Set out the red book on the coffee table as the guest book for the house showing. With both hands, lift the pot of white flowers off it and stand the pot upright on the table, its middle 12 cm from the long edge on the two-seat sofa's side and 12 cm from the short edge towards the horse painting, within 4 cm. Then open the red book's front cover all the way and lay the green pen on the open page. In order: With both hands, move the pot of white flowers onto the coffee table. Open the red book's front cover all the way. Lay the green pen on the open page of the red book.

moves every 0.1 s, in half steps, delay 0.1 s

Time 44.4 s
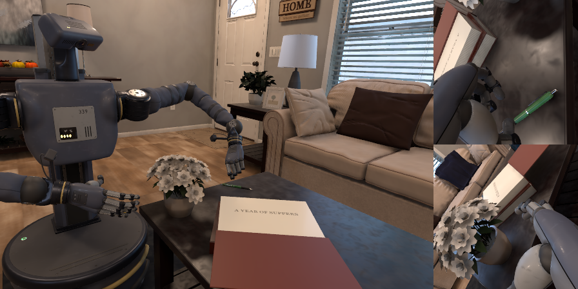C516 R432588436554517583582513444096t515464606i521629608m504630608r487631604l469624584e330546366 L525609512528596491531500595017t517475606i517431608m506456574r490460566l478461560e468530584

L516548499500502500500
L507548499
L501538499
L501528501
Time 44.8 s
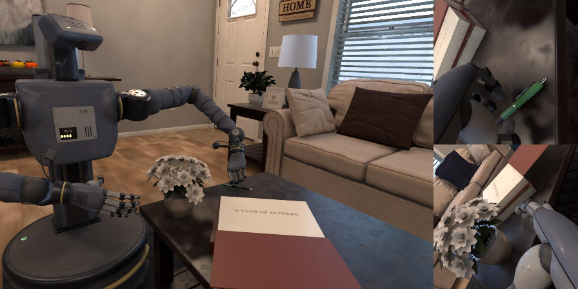C516 R432588436554517583582513444096t515464606i521629608m504630608r487631604l469624584e330546366 L527619512528596491532500595017t517475606i517431608m506456574r490460566l478461560e472533581

L500516500
hold
L499506501
hold
Lt501496500i500503501
Lt501495500i500504501
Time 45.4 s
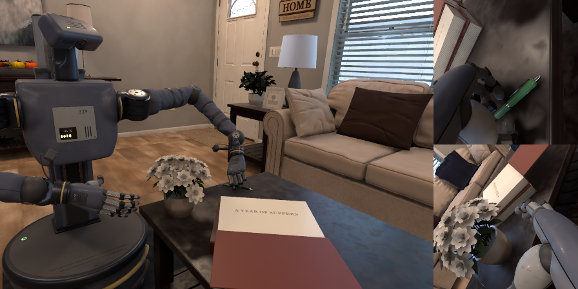C516 R432588436554517583582513444096t515464606i521629608m504630608r487631604l469624584e330546366 L527621512528596490532500595017t517475606i517431607m506456574r490460566l478461560e473534581

hold
Li500505501
Lt500498500
Li501505500
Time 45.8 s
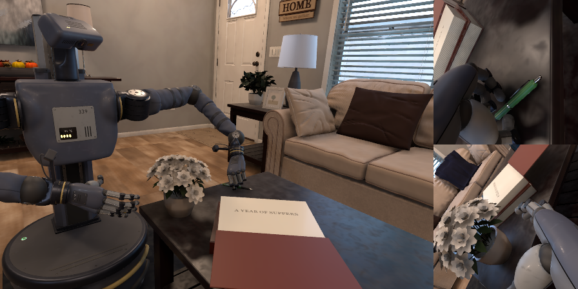C516 R432588436554517583582513444096t515464606i521629608m504630608r487631604l469624584e330546366 L527621511528596490532500595010t518471606i518435607m506456574r490460566l478461560e473534581

Lt500498500i501505500
Lt500497500i501505500
Lt500497500i500504501
Lt500497500i500504501
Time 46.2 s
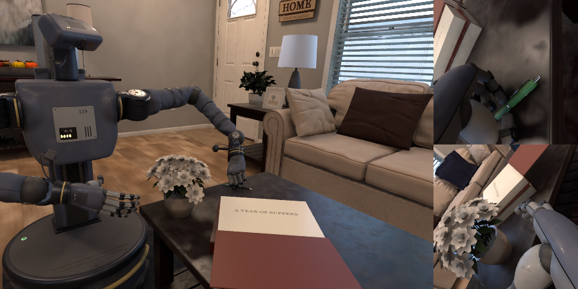C516 R432588436554517583582513444096t515464606i521629608m504630608r487631604l469624584e330546366 L527621511528596490532500595005t517468606i519441607m506456574r490460566l478461560e473534581

Lt500497500i500504501
Lt500497500i500504501
Lt500501499i500501499
Lt501498498i501502498m500500498r500500498l501500499
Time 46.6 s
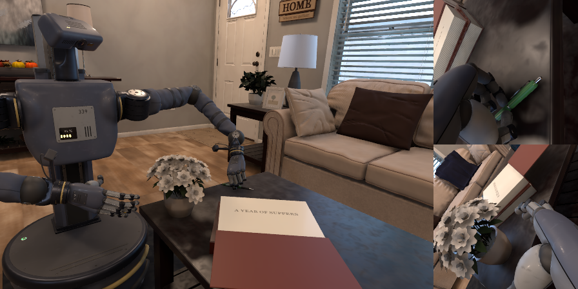C516 R432588436554517583582513444096t515464606i521629608m504630608r487631604l469624584e330546366 L527621511528596490532500595000t517465607i519444608m506456574r490460566l478461560e473534581

Lt501496497i501505497m500500497r500500497l501500497
Lm500500497r500500497
Lt500495498m500500497r500500497l501500497
Li501505498m500500497r500500497
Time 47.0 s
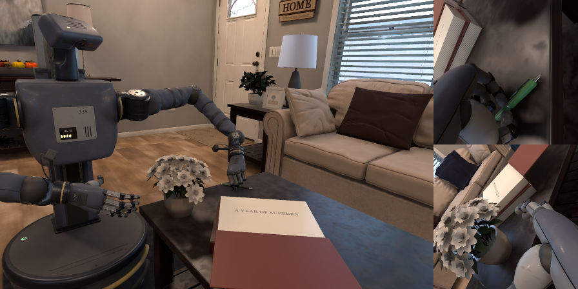C516 R432588436554517583582513444096t515464606i521629608m504630608r487631604l469624584e330546366 L527621512528596490532500595000t518465606i519444607m506456572r490460563l479461557e473534581

Lm500500497r500500497l501499498
Li501506498m500500497r500500497l500500498
hold
L500504503t500494498m500500497r500499497l500500498
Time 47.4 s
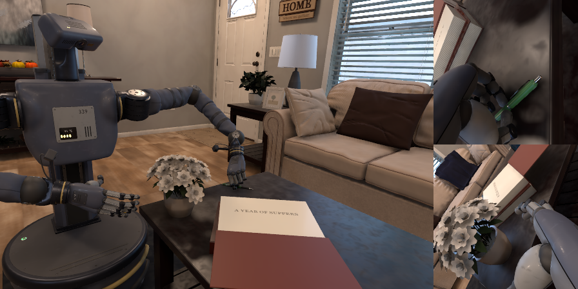C516 R432588436554517583582513444096t515464606i521629608m504630608r487631604l469624584e330546366 L527621511528596490532500595000t518465606i519444607m506456568r490460560l479461554e473534581

L501496501
L501488501m500500497l500499499
L500476500t501495497i501505497m500499498r499499499l500499499
L499466501t501498498i501503498r499498499
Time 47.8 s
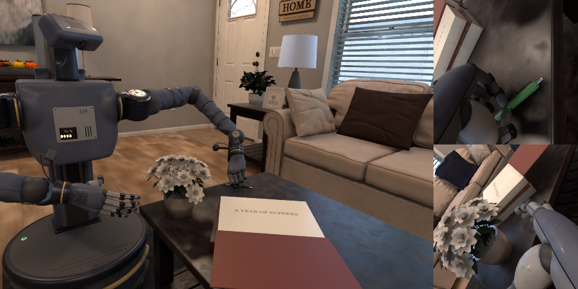C516 R432588436554517583582513444096t515464606i521629608m504630608r487631604l469624584e330546366 L527619512528596491532500595000t517465606i519445608m506456564r490459557l479460552e472533581

L499456501t500498499m500500501r500498500l500499500
L500452500i500502499m500500502r500499501l500499501
L500468500m500500502r500500502l500500502
Lm500500502
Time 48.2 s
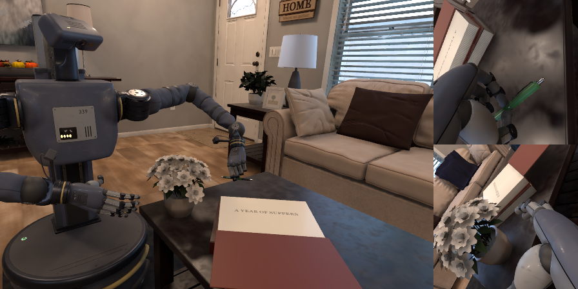C516 R432588436554517583582513444096t515464606i521629608m504630608r487631604l469624584e330546366 L527610512528596491532500595000t517465606i519445608m506456564r490458557l478459552e469531583

hold
hold
L502478493
L504452483
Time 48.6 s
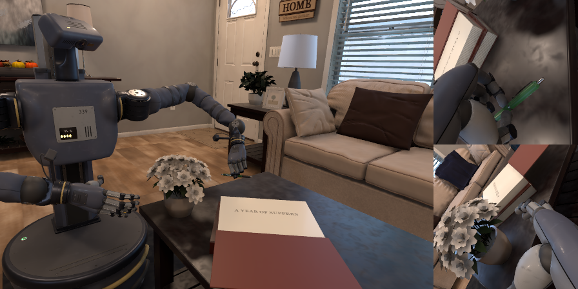C516 R432588436554517583582513444096t515464606i521629608m504630608r487631604l469624584e330546366 L527608512528596491532500595000t517465606i519444608m506456566r490458559l478459554e469531583

L504434472
L506430456
L513442434
L517462414
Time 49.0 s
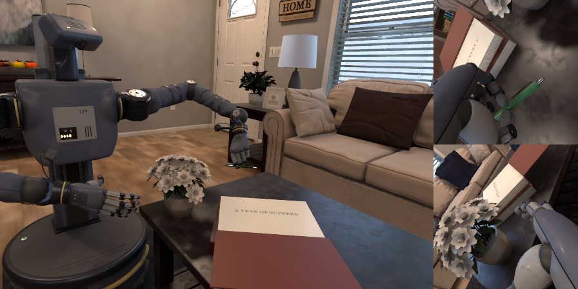C516 R432588436554517583582513444096t515464606i521629608m504630608r487631604l469624584e330546366 L529594504528596491532500595000t517465606i519444608m506456566r490458559l478459554e469529583

L519482405i501503498r500500501
L521496400
L521502398t501497499i501504498
L521502398
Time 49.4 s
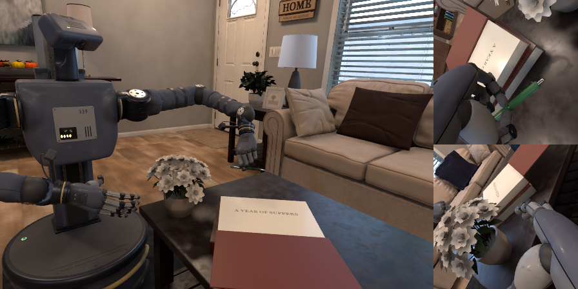C516 R432588436554517583582513444096t515464606i521629608m504630608r487631604l469624584e330546366 L533590484528596491532500595000t517465606i519445608m506456566r490458559l478459554e481532573

L519502399r500500499
L519502399m500500499l501500499
L519502396
L519500396e543528413
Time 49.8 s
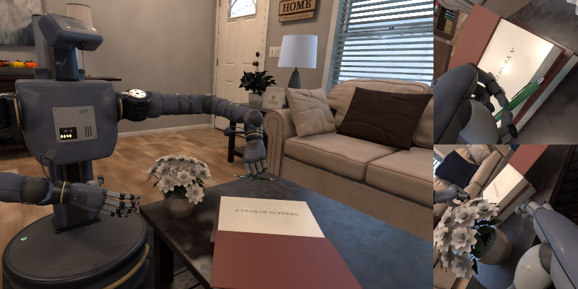C516 R432588436554517583582513444096t515464606i521629608m504630608r487631604l469624584e330546366 L537590462527596491532500595000t518465606i519445608m506456566r490458559l479459553e493541558

L519502399t500496499i500504498
L519504402t500495498i500505497m500500499r500499499l500499499
L517522414i501505497m500500498r500499498
L513536431t501494498i501506497l500499499
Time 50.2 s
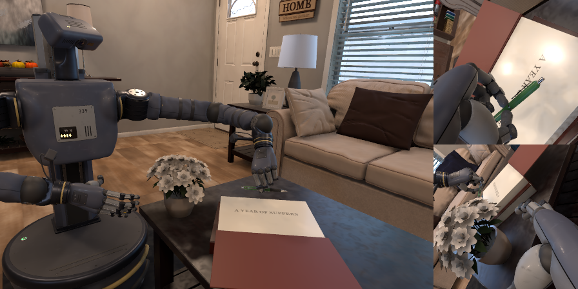C516 R432588436554517583582513444096t515464606i521629608m504630608r487631604l469624584e330546366 L542592439527596491532500595000t518465606i519445608m507456564r490457558l479459552e502549534

L508548458t501494497i501506496
L505552479m500499499r500500499l500500499
L502544493t500495498i501506497
L499532499t500497499i501504498
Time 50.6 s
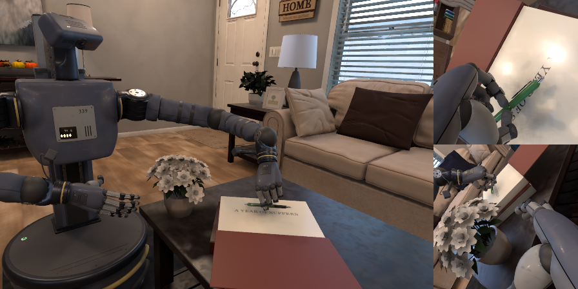C516 R432588436554517583582513444096t515464606i521629608m504630608r487631604l469624584e330546366 L543601433528596491531500595000t518465606i519445608m507455563r490457557l478458551e503552528

L500516500t500498499i501503498m500501502r500500501l500500501
L501508501r500501502l501501502
Lm500501503
Lr500501502
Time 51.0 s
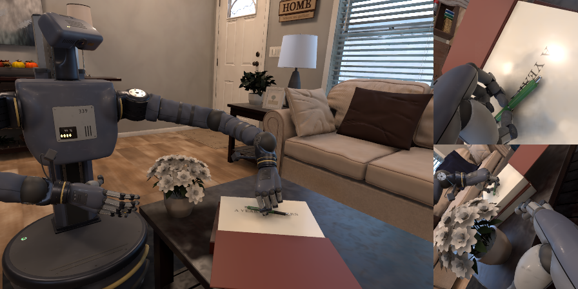C516 R432588436554517583582513444096t515464606i521629608m504630608r487631604l469624584e330546366 L543603432528596491531500595000t518465606i519445608m507456565r490458558l479459552e503553528

Li500502499r500500501
Lt500499500i500501500m500500499r500500499
Lt500501500i500499500
Lt500503500i500498500
Lt500504500i500496500
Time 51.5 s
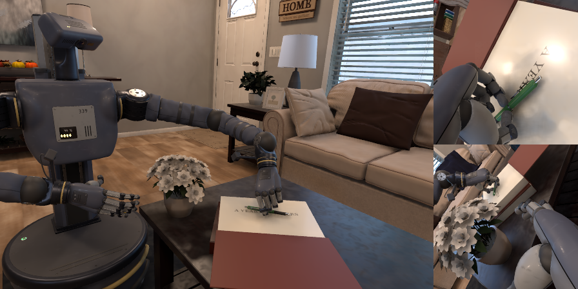C516 R432588436554517583582513444096t515464606i521629608m504630608r487631604l469624584e330546366 L543603433528596491531500595001t518466607i519444608m507456565r490458558l479459553e503553528

Lt500505500i500495500
Lt499508501i498488500m500500504r500500503l500501502
Lt500505501i498487500m500500506r500500504l500501504
Lt500502500i498489500m500500506r500501503
